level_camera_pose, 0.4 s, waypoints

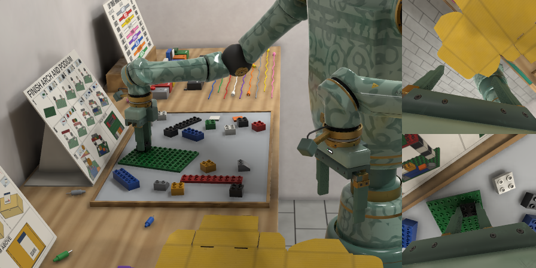R -203 699 1680, -1 100 -1, 40 1 92, 31. L 225 568 1040, 0 100 0, -35 0 94, 110. Base. Camera 736, -2 37 93, 100 6 0
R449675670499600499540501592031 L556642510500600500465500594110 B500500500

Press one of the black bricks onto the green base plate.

R449675670499600499540501592048
